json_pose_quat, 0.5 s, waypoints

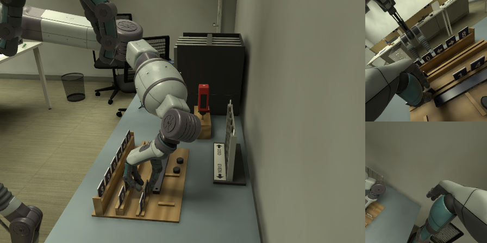R 605 -339 1339, 0 0 -100, 100 0 0, 119, tips 21 -14 152, 30 130 154, 6 130 155. L 632 -24 836, 0 0 -100, 100 -2 0, 14, tips 21 -41 153, 29 -75 155, 5 -76 155. Base. Camera 808 -720 1433, -7 88 -47, 100 8 0
{"right": {"position": [0.605, -0.339, 1.339], "rotation": [0.001, 0.707, 0.707, -0.001], "gripper": 0.119, "thumb": [0.021, -0.014, 0.152], "index": [0.030, 0.130, 0.154], "middle": [0.006, 0.130, 0.155]}, "left": {"position": [0.632, -0.024, 0.836], "rotation": [0.001, 0.714, 0.700, 0.001], "gripper": 0.014, "thumb": [0.021, -0.041, 0.153], "index": [0.029, -0.075, 0.155], "middle": [0.005, -0.076, 0.155]}, "base": [0.000, 0.000, 0.000]}

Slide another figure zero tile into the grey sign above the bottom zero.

{"right": {"position": [0.605, -0.339, 1.340]}, "left": {"position": [0.632, -0.024, 0.831], "rotation": [0.002, 0.714, 0.700, 0.002], "gripper": 0.000, "thumb": [0.021, -0.050, 0.154], "index": [0.029, -0.066, 0.155], "middle": [0.005, -0.066, 0.155]}}
